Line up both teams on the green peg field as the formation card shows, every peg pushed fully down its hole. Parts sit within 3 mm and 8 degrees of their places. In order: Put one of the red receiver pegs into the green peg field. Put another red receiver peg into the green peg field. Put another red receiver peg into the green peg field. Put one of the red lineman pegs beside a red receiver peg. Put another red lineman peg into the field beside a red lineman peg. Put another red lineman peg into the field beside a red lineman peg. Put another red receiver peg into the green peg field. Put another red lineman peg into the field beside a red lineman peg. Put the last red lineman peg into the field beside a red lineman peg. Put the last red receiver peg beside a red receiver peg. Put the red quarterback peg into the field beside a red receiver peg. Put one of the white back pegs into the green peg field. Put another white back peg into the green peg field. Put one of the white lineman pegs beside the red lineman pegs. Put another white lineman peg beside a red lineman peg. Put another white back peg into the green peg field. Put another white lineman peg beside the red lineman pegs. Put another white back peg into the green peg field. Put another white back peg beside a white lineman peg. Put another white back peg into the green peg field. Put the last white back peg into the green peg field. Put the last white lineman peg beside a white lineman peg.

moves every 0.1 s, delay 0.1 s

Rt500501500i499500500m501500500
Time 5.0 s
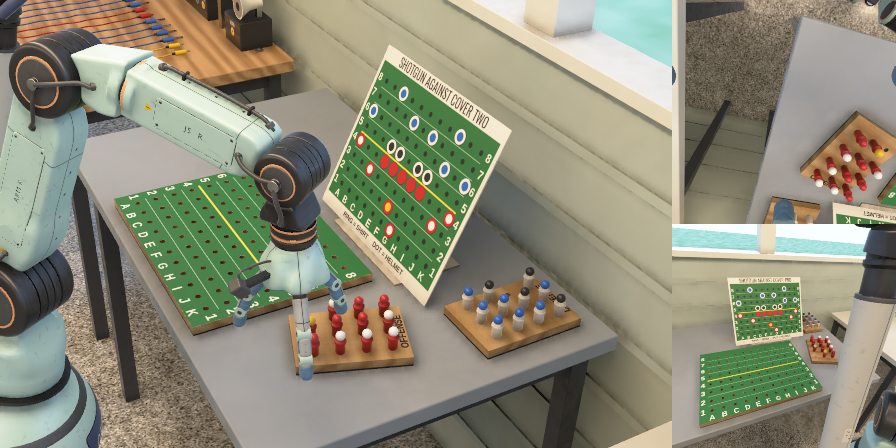C533 R483707502500600500480500598142t500418647i571541647m429541647e407631541

R503500505500501500500t500512500i490494500m510494500
R507500512500502500500
R512501519500502500500t500511500i491495500m509495500
R514503523500502500500t500507499i491495499m509495499
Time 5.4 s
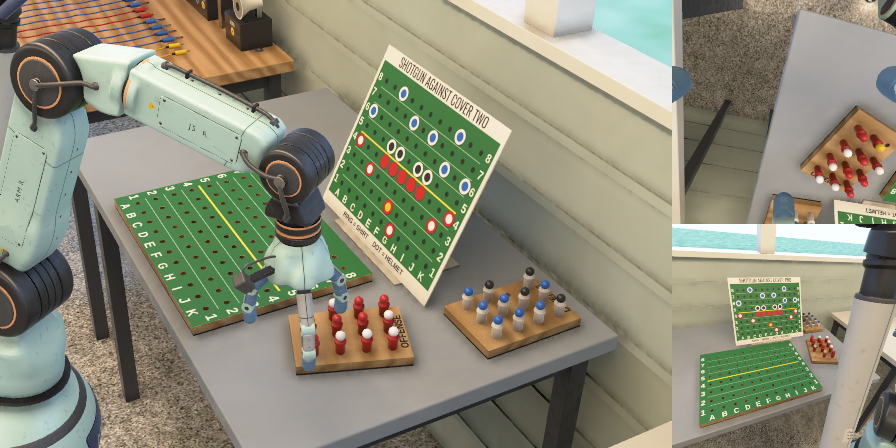C533 R487707508500600499483501599123t500431647i560535647m440535647e408631541

R515504525500502500500t500506500i491495500m509495500
R516505526500502500500t500505500i491495500m509495500
R516506525501503500500t500506500i490494500m510494500
R515507525501503500500t500507500i490494500m510494500
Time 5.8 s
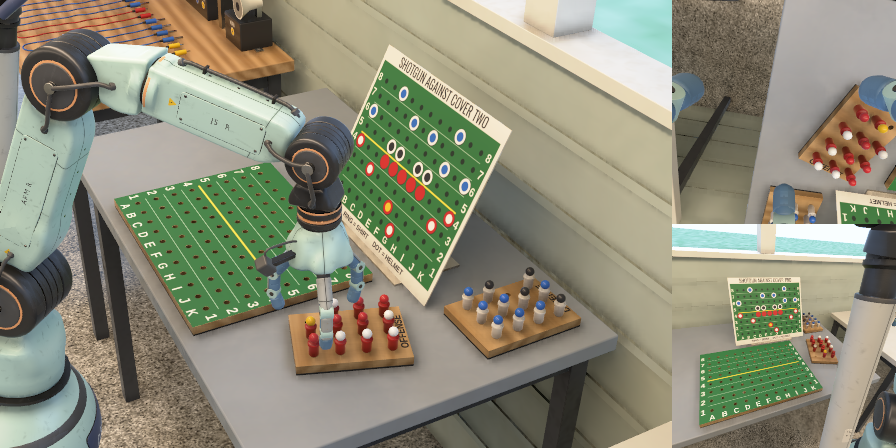C533 R493709518500600499486501599104t500437647i551529647m449529647e411632542

R515509525t500508500i490494500m510494500
R514509524500502499500t500508500i490494500m510494500
R514511524500503499500t500508500i490494500m510494500
R514512524501503500500t500508500i490494500m510494500
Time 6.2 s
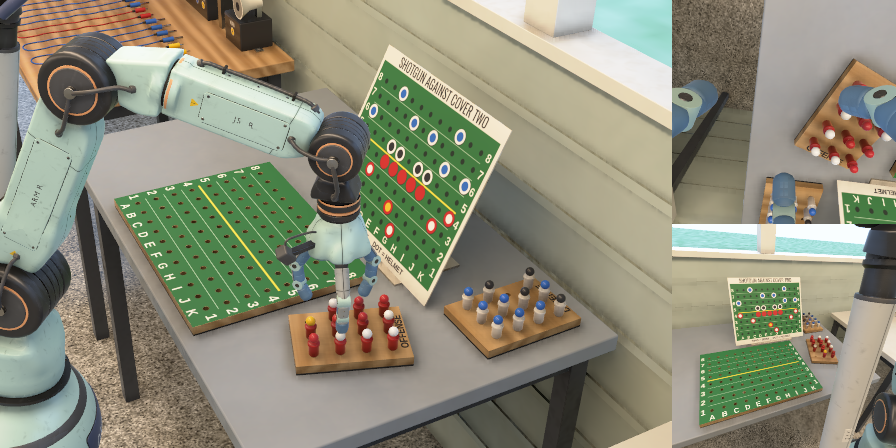C533 R499714529500600499490501599079t500447647i539522647m461522647e416634543

R514512523501502500500t500508500i489494500m511494500
R514513523500502500500t500511500i489494500m511494500
R514514523500503500500t500512500i489494500m511494500
R514515522t500512500i490494500m510494500
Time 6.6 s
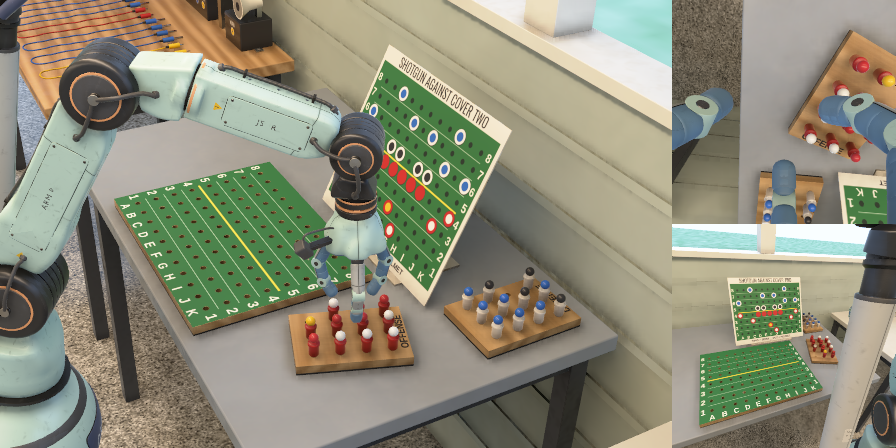C533 R506720540499600499494501600049t500460647i525515647m475515647e422637545

R513516521501502499500t500512500i495497500m505497500
R513517522500503499500t500513500i496498500m504498500
R512517521500503500500t500507500i498499499m502499499
R513517521500502500500t500507497i488493495m512493495
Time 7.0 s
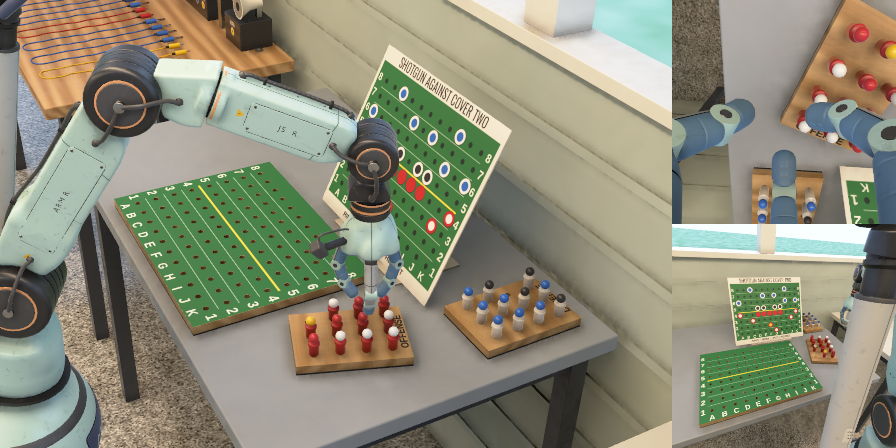C533 R512727549500600499498501600033t500473647i520512647m480512647e428641547

R513518521501502500500t500504500i499499500m501499500
R512519521501502499500t500508497i491495496m509495496
R512519519500503499500t500513495i487492493m513492493
R511519519500503500500t500500501i504502502m496502502
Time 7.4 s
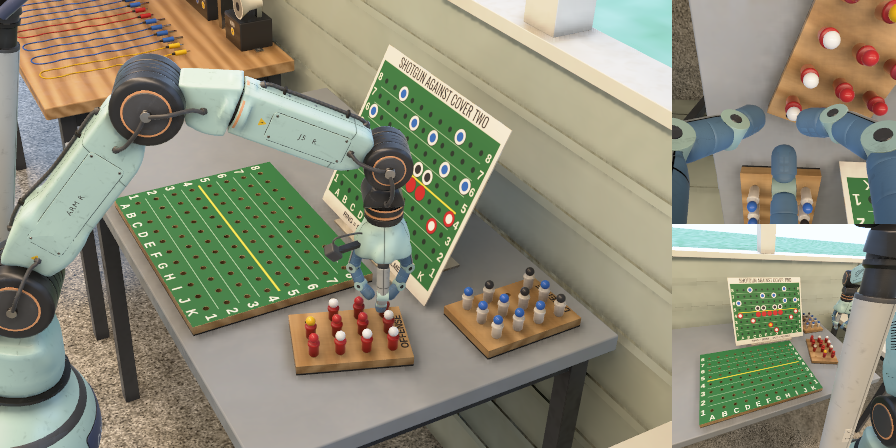C533 R517735558500600499502501600008t500484643i509505641m491505641e435645550

R510518517500502500500i508505504m492505504
R509515514500502500500
R505510509
R502504504501501499500
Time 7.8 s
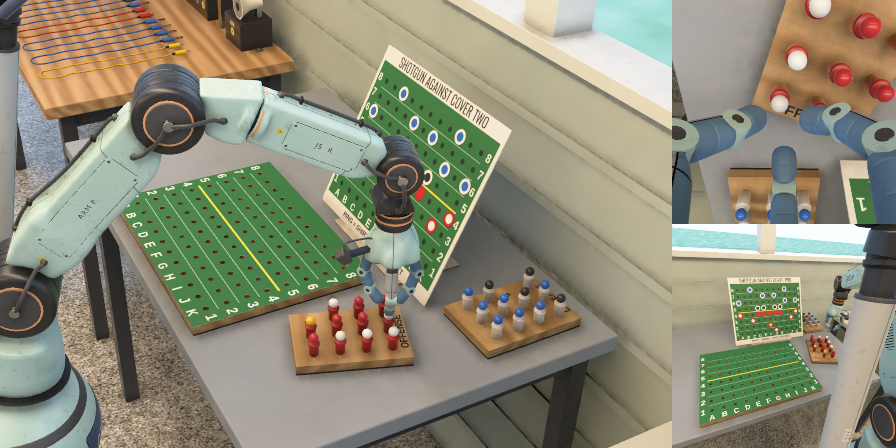C533 R520741563499600499504501600028t500478647i519511647m481511647e440650553

hold
hold
R501502499
R503513498
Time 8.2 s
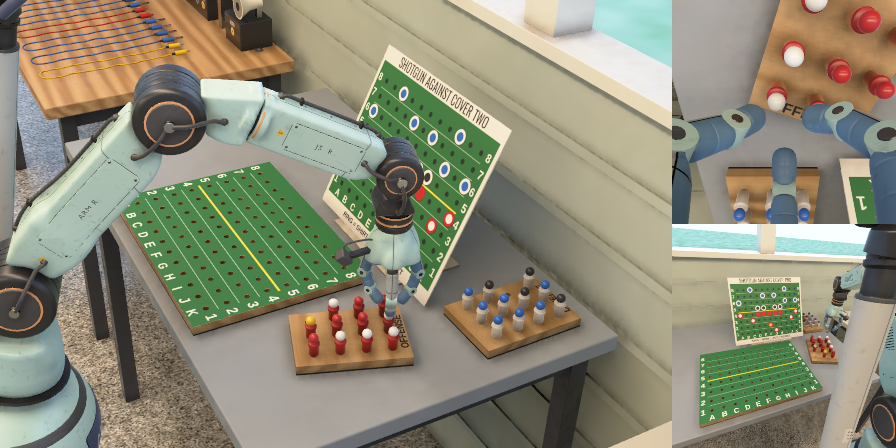C533 R521742563500600500505500600029t500477647i519511647m481511647e439650553

R505525497
R504528498
R501526500t500506500i494497500m506497500
R500519500t500505499i496498498m504498498
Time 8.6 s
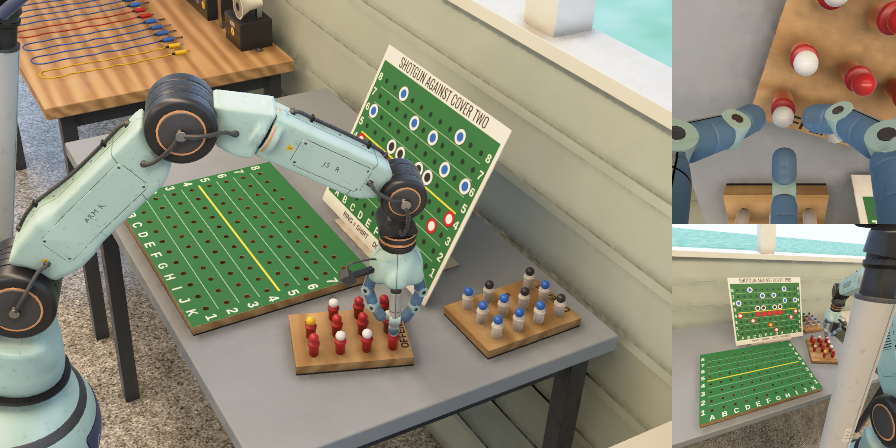C533 R522752562500600500505500600028t500478647i519511647m481511647e444653553

R500514500t500512495i485491492m515491492
R500507500t500505500i496497500m504497500
Ri499499502m501499502
Rt500504498i495497498m505497498
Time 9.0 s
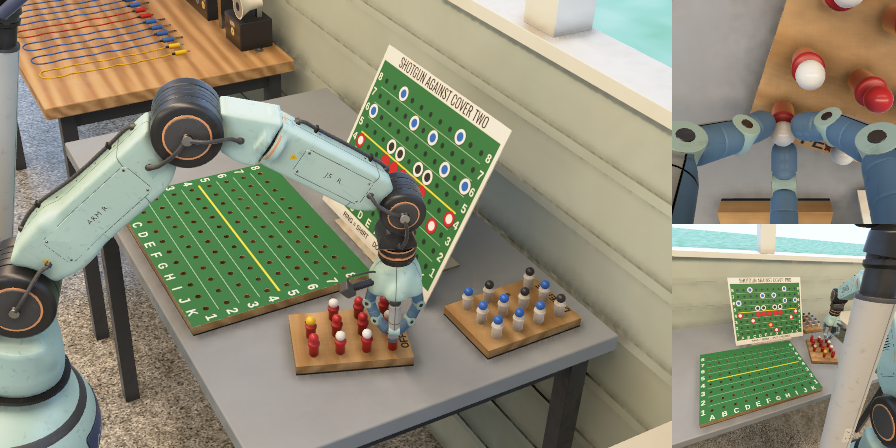C533 R522756562500600500504500600014t500485646i513508646m487508646e445655553

Rt500515491i481489486m520489486
R500498500t500524484i470483474m530483474
R500484500t500523485i472484476m528484476
R498469501i474485478m526485479
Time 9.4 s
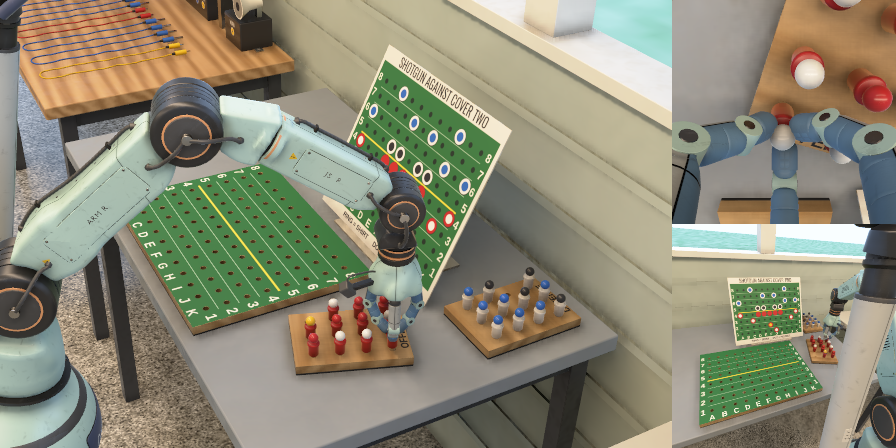C533 R522753562500600500504500600009t500486645i510506644m490506643e444654553

R490461506
R480461514i474485479
R468473521
R460486526
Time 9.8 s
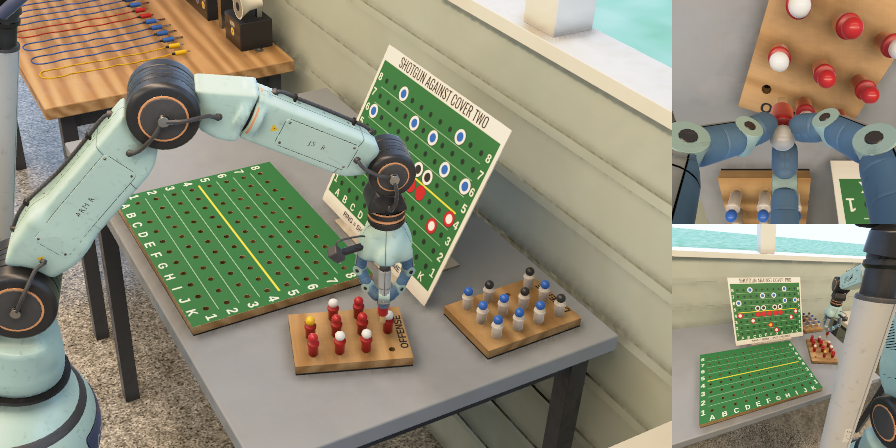C533 R511738569501600500505500600009t500487644i510506643m490506643e433645554

R456495528
R455499529500500501500
R456500529
R456500528
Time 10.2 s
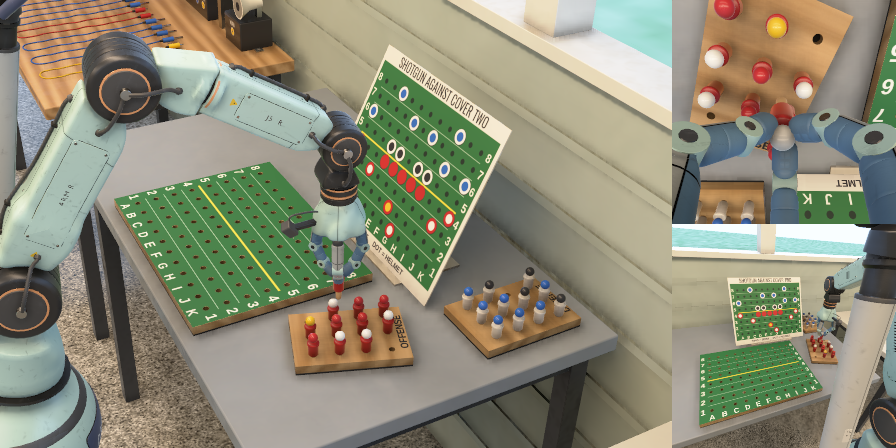C533 R495737580501600500504500600009t500487644i510506643m490507643e420637555

R455500529
R456500529
R456500529
R455500529
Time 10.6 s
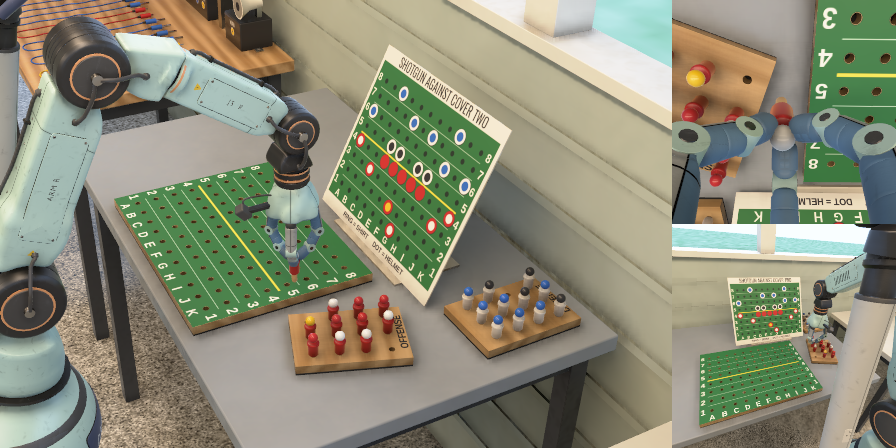C533 R473737594501600500504500600009t500487644i510506643m490507643e409632555

R456501528
R457502528
R462503525
R471502519
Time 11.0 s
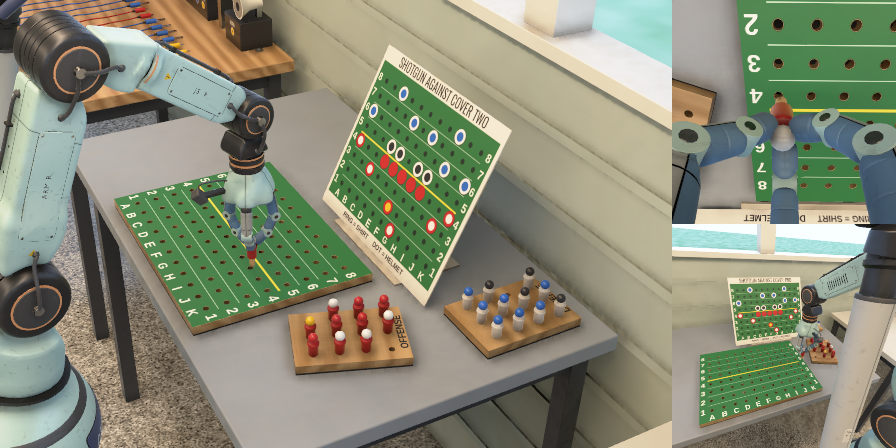C533 R457738604501600500504500600009t500487644i510507644m490507643e403630554

R484501511
R495500504
R500500500500500501500
hold
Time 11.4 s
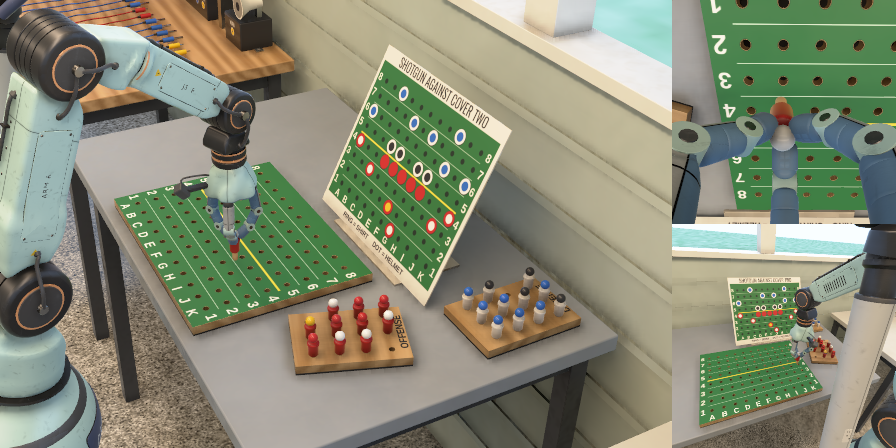C533 R453738607500600500505500600009t500487644i510507643m490507643e402630554

hold
R502505501502500500500
R503512502504500501500
R503520502
